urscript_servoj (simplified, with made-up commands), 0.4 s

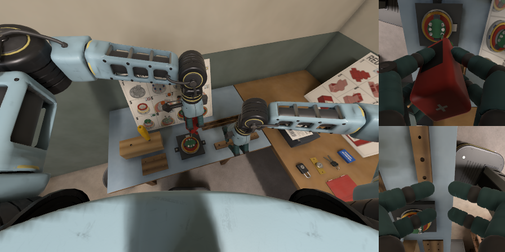R joints 84 60 -106 133 -107 77 60, 331 -182 115, 0 0 -100, -96 -27 0, 13, tips 19 -15 109, 19 14 109, -19 15 109, -19 -14 109. L joints 101 17 -101 106 -81 79 103, 382 -11 213, -1 -2 -100, 96 28 -1, 17, tips 20 17 128, 19 -16 128, -19 -20 129, -19 23 130. Torso joints 750. Base. Head 0 60. Camera 121 -1 633, 50 0 -87, 0 -100 0
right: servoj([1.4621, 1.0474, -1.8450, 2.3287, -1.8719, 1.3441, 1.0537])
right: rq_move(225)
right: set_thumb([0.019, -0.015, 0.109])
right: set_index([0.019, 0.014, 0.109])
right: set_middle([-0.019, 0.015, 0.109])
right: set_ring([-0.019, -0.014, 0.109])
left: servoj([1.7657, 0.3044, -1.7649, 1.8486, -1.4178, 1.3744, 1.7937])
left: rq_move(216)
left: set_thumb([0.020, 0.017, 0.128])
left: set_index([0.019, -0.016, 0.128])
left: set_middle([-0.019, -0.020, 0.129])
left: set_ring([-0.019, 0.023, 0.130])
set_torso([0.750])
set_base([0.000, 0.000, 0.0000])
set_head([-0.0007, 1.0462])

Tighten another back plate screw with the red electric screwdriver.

right: servoj([1.4613, 1.0480, -1.8458, 2.3297, -1.8739, 1.3434, 1.0546])
right: set_thumb([0.019, -0.016, 0.110])
right: set_middle([-0.019, 0.014, 0.109])
left: servoj([1.7709, 0.3121, -1.7622, 1.8571, -1.4137, 1.3692, 1.8797])
left: rq_move(250)
left: set_thumb([0.018, 0.007, 0.125])
left: set_index([0.021, 0.005, 0.118])
left: set_middle([-0.018, 0.009, 0.115])
left: set_ring([-0.018, -0.009, 0.115])
set_base([0.000, 0.000, -0.0002])
